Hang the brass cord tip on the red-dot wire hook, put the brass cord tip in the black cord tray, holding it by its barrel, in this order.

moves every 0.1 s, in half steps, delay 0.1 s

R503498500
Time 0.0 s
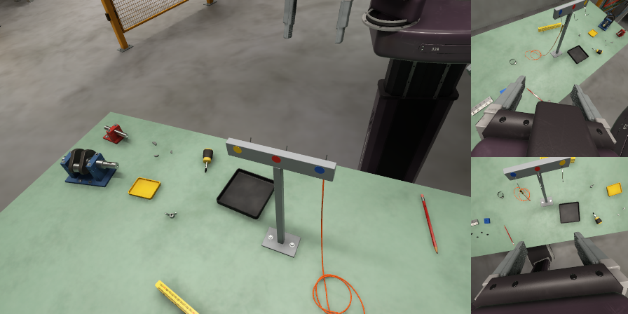C547 R529577396485594469410500543094e589484441 L604592363429566475467500595094e663492401

R501502502 L503502500
R500512500e500512500 L503510500e500512500
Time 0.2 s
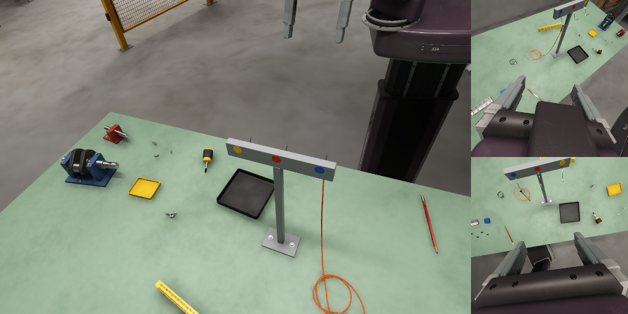C547 R529577396485594469410500543094e589484441 L604592363430567475467500595094e663492401

R502524499e500526500 L503524500e501526502
R502534499e501538502 L500536500e501538502
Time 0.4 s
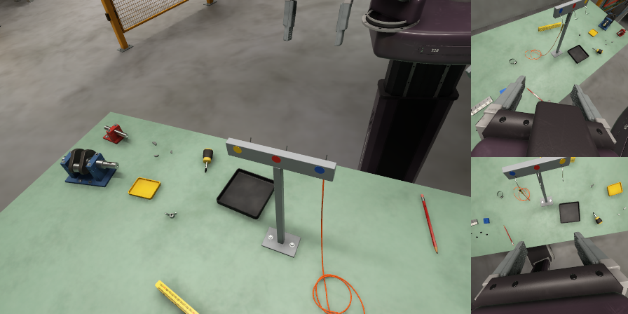C547 R529579397485594469410500543094e589485440 L604593363429566475467500595094e663493400

R501544502e499542498 L500544500e498544497
R501554502e493544498 L501554502e494550492
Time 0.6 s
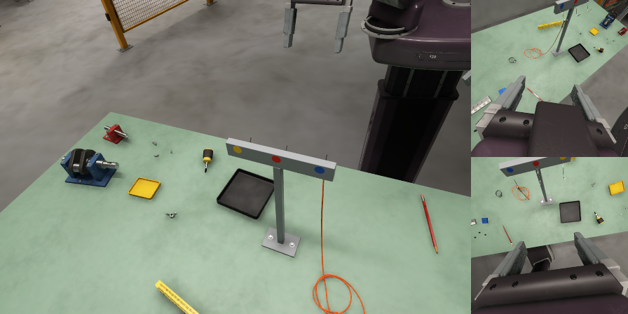C547 R529584396485594469410500543094e589489441 L604598363430567475467500595094e663497401

R503550500e496544498 L503550500e496548495
R502542499e500544500 L502542499e500544500
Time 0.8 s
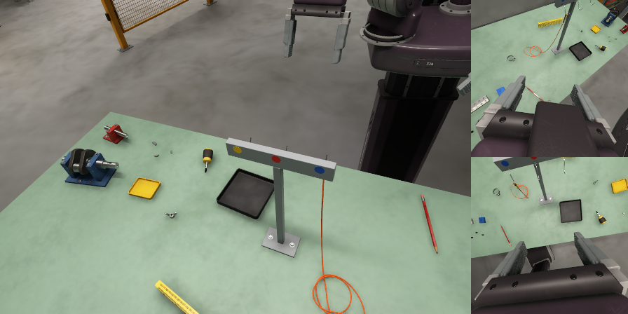C547 R529588397485594469410500543094e588493440 L604603363430567475467500595094e662502400

R501542502e500542500 L500542500e500544500
R501540502e500542500 L501540502e500542500
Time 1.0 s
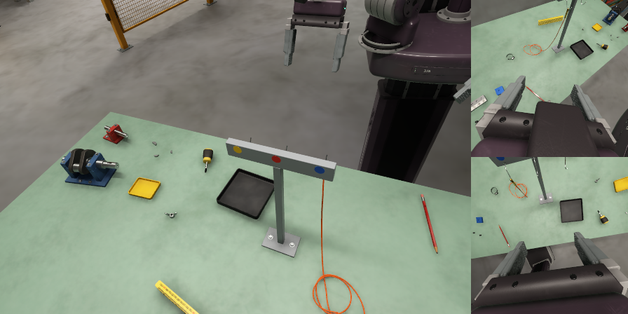C547 R529594396485594469410500543094e588498440 L604609363430567475467500595094e662507400

R503540500e501542502 L501540502e501542502
R503540500e501542502 L503542500e500542500
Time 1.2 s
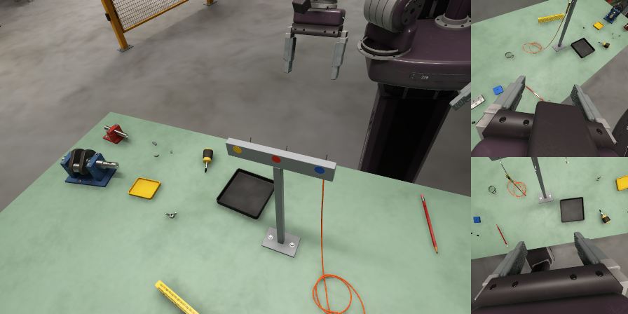C547 R529599396485594469410500543094e588503440 L604613363429566475467500595094e662511400

R500540500e500542500 L503540500e500542500
R500538500e501544502 L503540500e501542502
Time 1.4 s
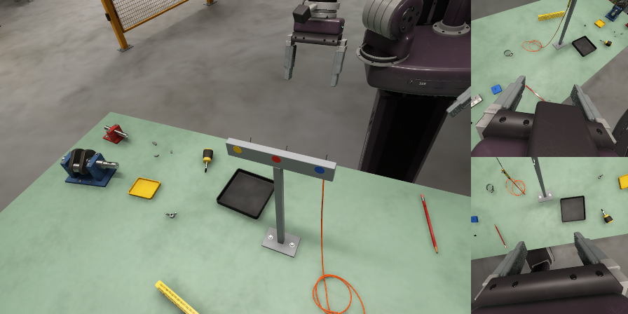C547 R529603397485594469410500543094e588507440 L604618363430567475467500595094e662516400

R503540500e501544502 L500542500e501544502
R503540500e501542502 L500540500e500542500
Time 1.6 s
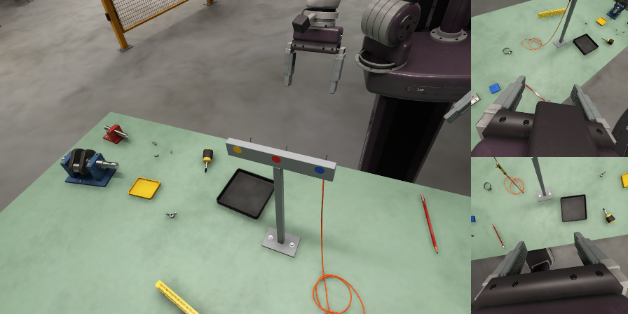C547 R529607396485594469410500543094e588512440 L604621363430567475467500595094e662520400

R500542500e500542500 L501540502e500542500
R500542500e500544500 L503542500e500544500
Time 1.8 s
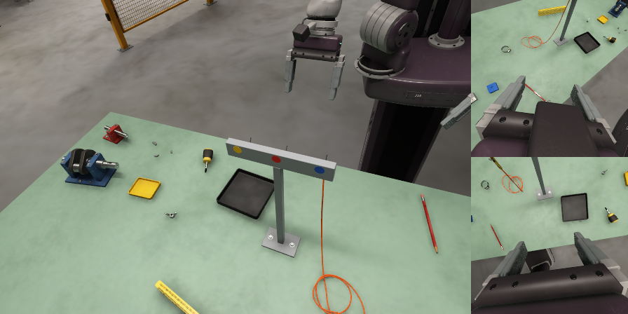C547 R529612396485594469410500543094e588516440 L604627363430567475467500595094e662525400

R501538502e504544502 L502538499e502542503
R503528500e508540504 L500528500e507534510
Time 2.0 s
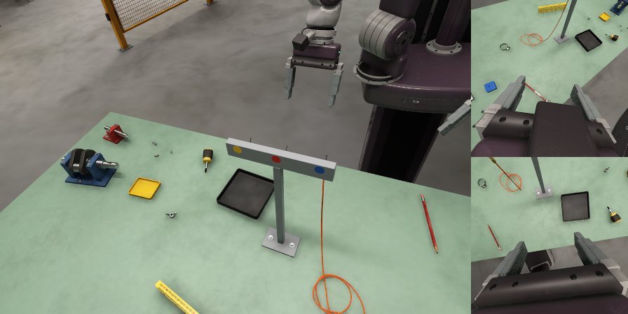C547 R529617396485594469410500543094e588521440 L604632363430567475467500595094e662529400

R503514500e505526504 L501516502e506522508
hold
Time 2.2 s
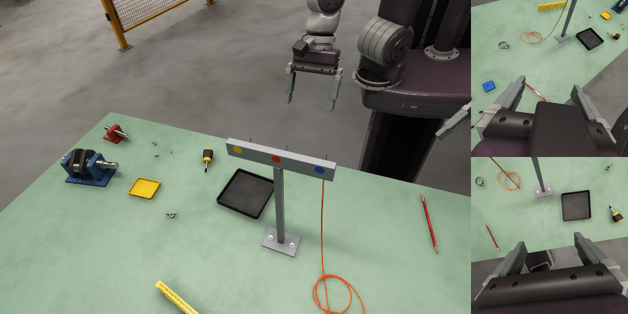C547 R529620396485594469410500543094e589525441 L604634363430567475467500595094e663533401

R500500500
hold
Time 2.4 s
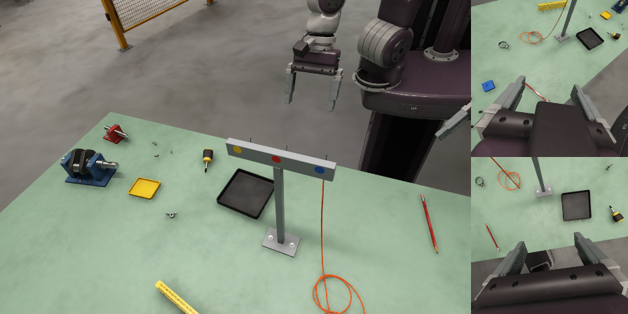C547 R529620397485594469410500543094e590527441 L604634363429566475467500595094e664534401

hold
hold
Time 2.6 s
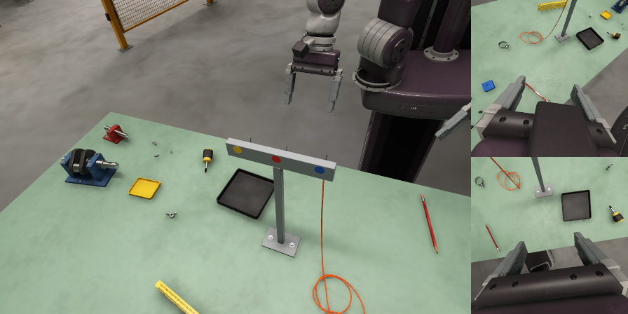C547 R529620396485594469410500543094e589526441 L604634363430567475467500595094e663534401

R504498495496500498500
R506498485490498497491
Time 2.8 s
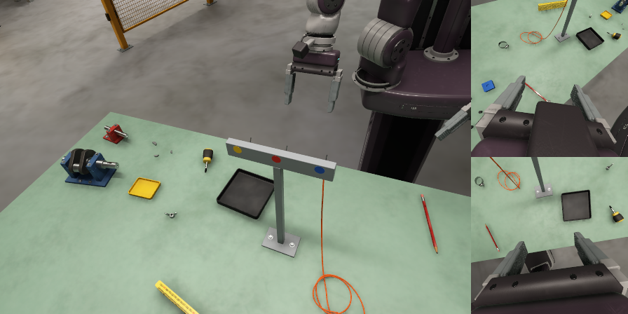C547 R529620396485594469410500543094e589526441 L604634363430567475467500595094e663534401

R508498474486496495500
R512498463481494495489
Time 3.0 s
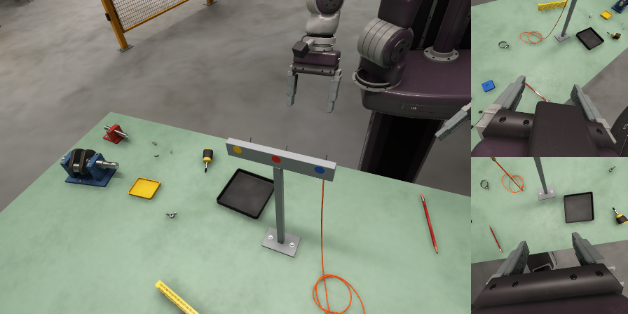C547 R529620394486593465409503542085e589526440 L604634363430567475467500595094e663534401

R514496452472494493500
R515494443466494495490
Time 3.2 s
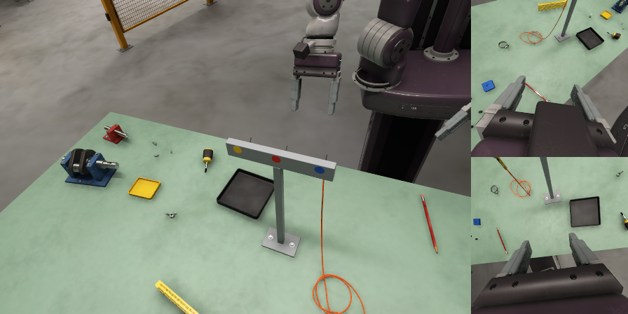C547 R531620390489590458409508540075e588527440 L604634363430567475467500595094e663534401

R514492439463494498500
R511488439461494502490
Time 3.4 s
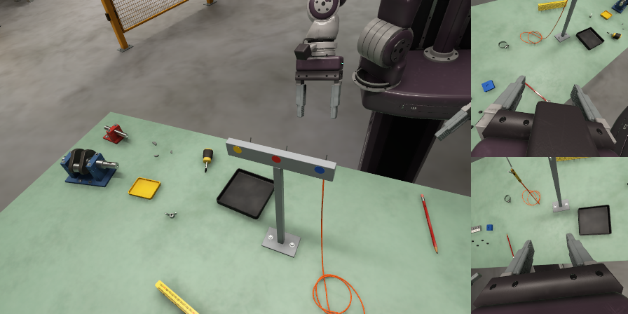C547 R532619384492584447408514537065e586527439 L604634363430567475467500595094e663534401

R508486438462494506500
R505486441466496511489
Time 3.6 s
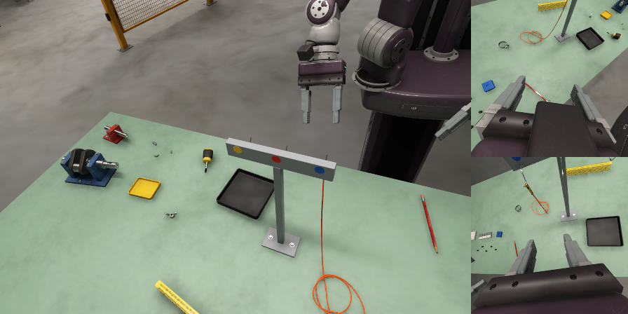C547 R533618377492576436407518533055e584527438 L604634363430567475467500595094e663534401

R504488442470498513500
R502488446472500516496e484508489
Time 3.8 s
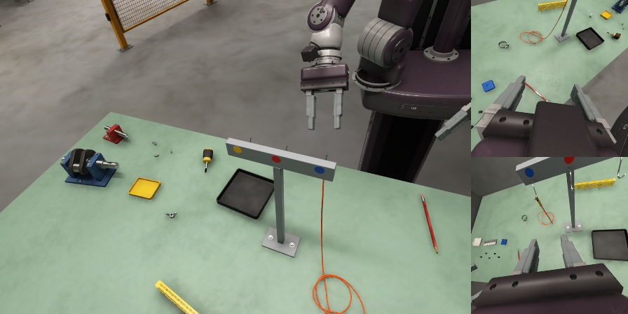C547 R533617371490568428406518530044e583528437 L604634363430567475467500595094e663534401

R498488448475500519500e482504486
R496490452481502522500e483506485
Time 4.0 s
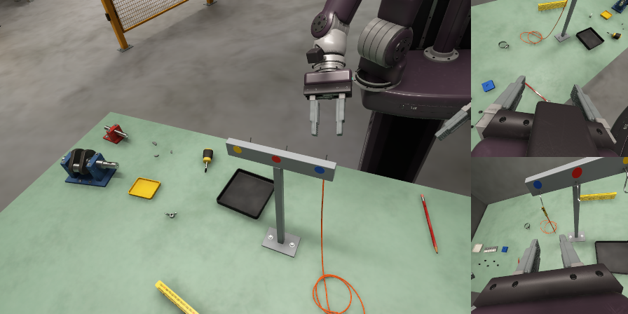C547 R533616365486560421405515528040e581529436 L604634363430567475467500595094e663534401

R497492460486502521500e487506487
R498494471491502517500e490506487
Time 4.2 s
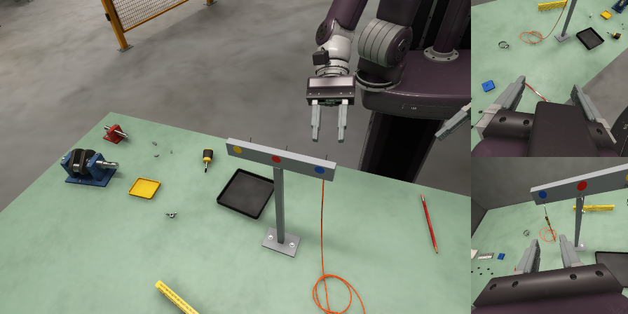C547 R532615360481555418404509528040e579530434 L604634363430567475467500595094e663534401

R498496481494502515500e493504490
R500498487496502511500e494502492
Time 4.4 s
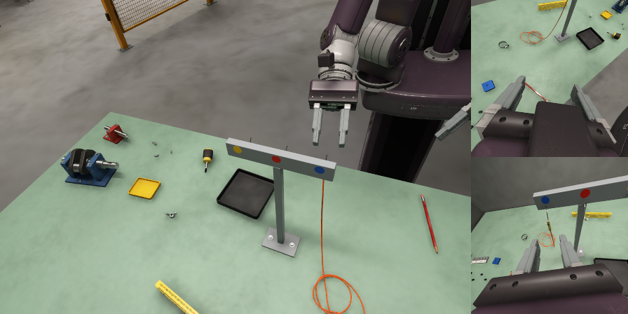C547 R532615357477551417404504529040e578530433 L604634363430567475467500595094e663534401

R501498492
R499498496498500504500
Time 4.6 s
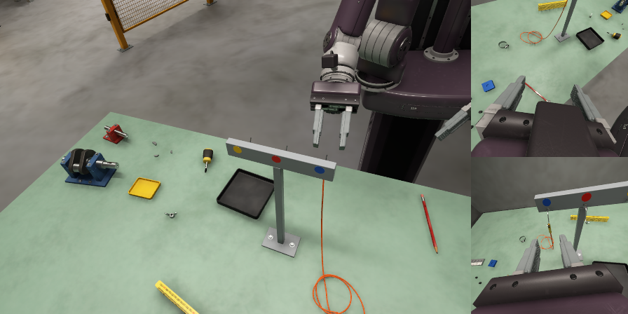C547 R532615356475549417404501529040e578531432 L604634363430567475467500595094e664534401

hold
R503498500
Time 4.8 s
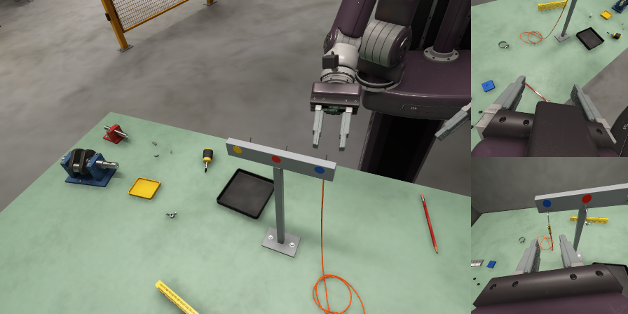C547 R532615355475548416404500529040e577531432 L604634363430567475467500595094e663534401

R503498500
hold
hold
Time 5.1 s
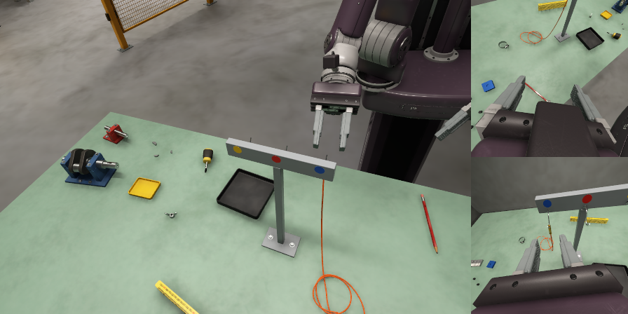C547 R532615355475548416404500529040e577531432 L604634363430567475467500595094e663534401

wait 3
R504496502
hold
R501498502
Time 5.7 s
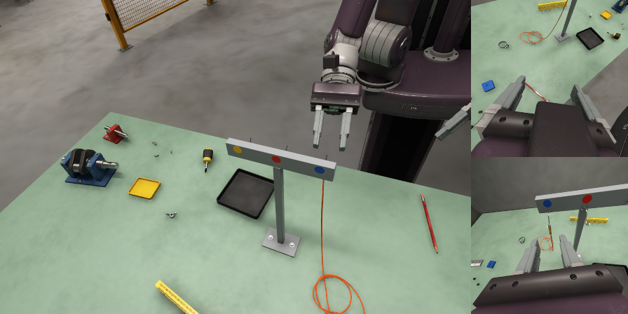C547 R532615355475548416404500529040e578531432 L604634363430567475467500595094e663534401

hold
R499500498500500500497
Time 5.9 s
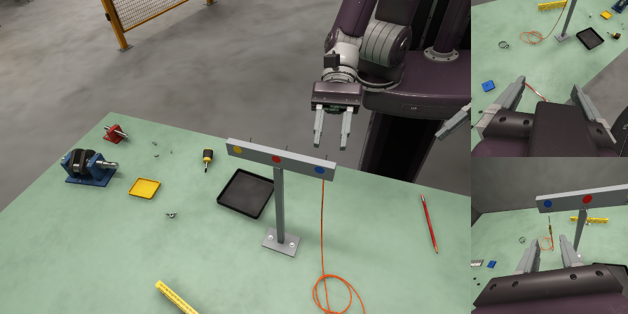C547 R532614355474548416404500529040e578531432 L604634363430567475467500595094e663534401

R497506490
R493512480500502500495
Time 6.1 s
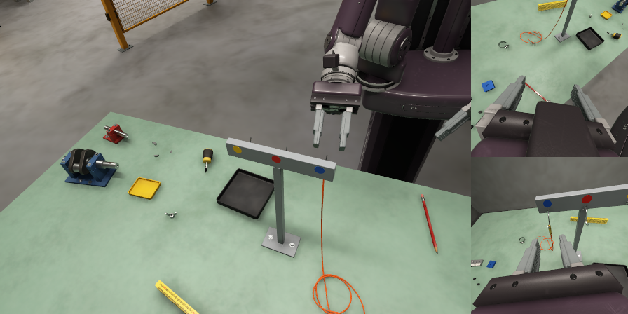C547 R532615355475548416404500529037e577531432 L604634363430567475467500595094e663534401

R487520467
R486524458500500500495
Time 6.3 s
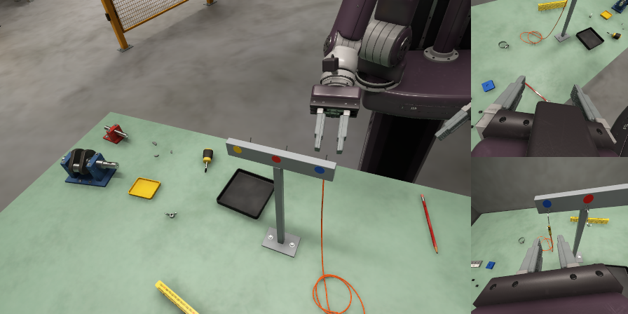C547 R531616353474548416404500529032e575532430 L604634363430567475467500595094e663534401

R488522461
R491518472500500500495
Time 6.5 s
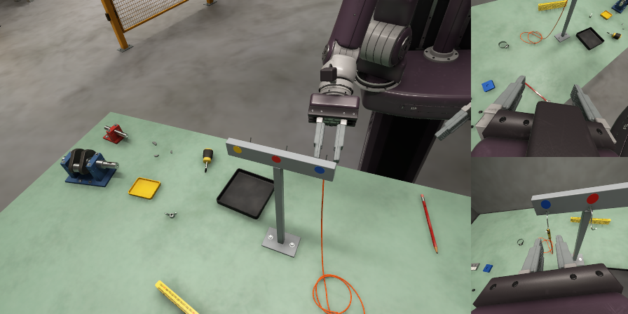C547 R530618350474549417405500530027e572533425 L604634363430566475467500595094e663534401

R495508484
R498502494
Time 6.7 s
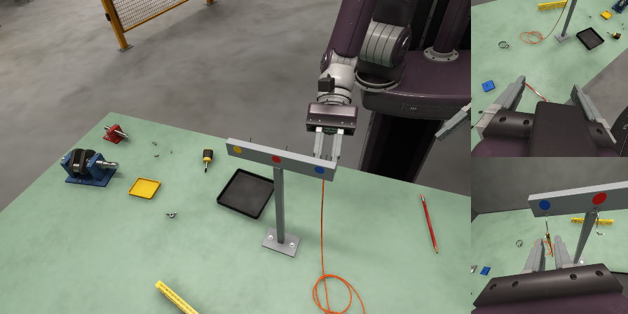C547 R528621345474549417404500529022e569535422 L604635363430567475467500595094e663534401

hold
hold
